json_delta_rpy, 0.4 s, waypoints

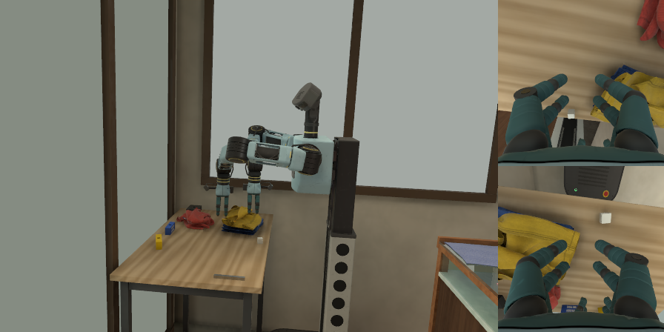R 304 -63 947, 0 0 -100, -11 99 0, 38, tips 19 -27 131, 19 27 131, -19 27 131, -19 -27 131. L 446 -14 939, 1 1 -100, 13 -99 -1, 38, tips 19 27 131, 19 -27 131, -19 -27 131, -19 27 131. Base. Camera 163 1735 1450, 9 -98 -16, -99 -10 4

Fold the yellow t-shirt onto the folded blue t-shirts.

{"right": {"position": {"x": 8.1, "y": -20.9, "z": -41.1}, "rotation": {"roll": 0.1, "pitch": 0.1, "yaw": -17.0}, "thumb": {"thumb_x": 0.0, "thumb_y": -0.2, "thumb_z": 0.0}, "index": {"index_x": 0.0, "index_y": 0.0, "index_z": 0.7}, "middle": {"middle_x": 0.0, "middle_y": 0.4, "middle_z": 0.1}, "ring": {"ring_x": 0.0, "ring_y": -0.2, "ring_z": 0.5}}, "left": {"position": {"x": -17.8, "y": -86.0, "z": -34.1}, "rotation": {"roll": -0.5, "pitch": 0.1, "yaw": -17.8}, "thumb": {"thumb_x": 0.0, "thumb_y": 0.1, "thumb_z": -0.3}, "index": {"index_x": 0.0, "index_y": -0.4, "index_z": 0.1}, "middle": {"middle_x": 0.0, "middle_y": -0.4, "middle_z": 0.1}, "ring": {"ring_x": 0.0, "ring_y": 0.3, "ring_z": 0.0}}, "base": {"forward": 0.2, "left": 0.2, "turn_left": 0.0}}
